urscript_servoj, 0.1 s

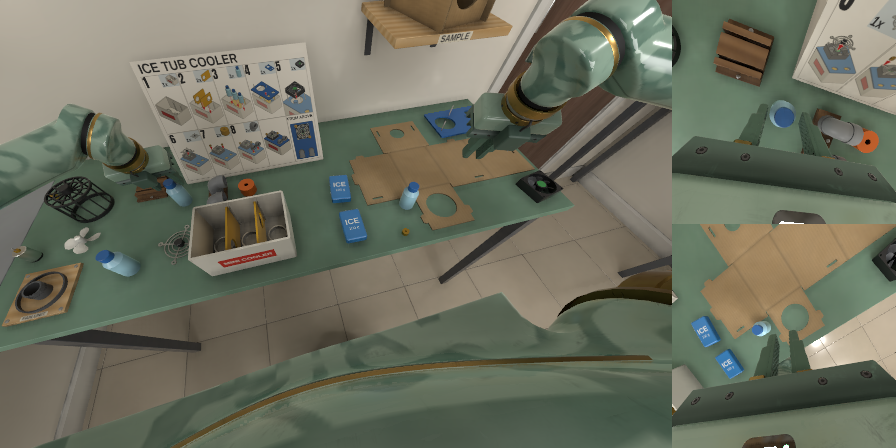R joints 121 85 -105 133 -135 105 38, 409 -380 214, 31 -12 -94, -39 -92 -1, 15. L joints 87 42 -90 78 -134 77 24, 642 285 81, 35 3 -94, 8 -100 0, 44. Torso joints 297. Base. Camera 148 -19 517, 50 -15 -85, -28 -96 0
servoj([2.1103, 1.4777, -1.8371, 2.3160, -2.3537, 1.8278, 0.6630]) # right
rq_move(219) # right
servoj([1.5196, 0.7243, -1.5629, 1.3557, -2.3343, 1.3526, 0.4116]) # left
rq_move(152) # left
set_torso([0.297])
set_base([0.000, 0.000, 0.0000])

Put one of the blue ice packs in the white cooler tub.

servoj([1.5187, 0.7257, -1.5631, 1.3578, -2.3350, 1.3523, 0.4127]) # left
rq_move(210) # left
set_base([0.000, 0.000, 0.0002])
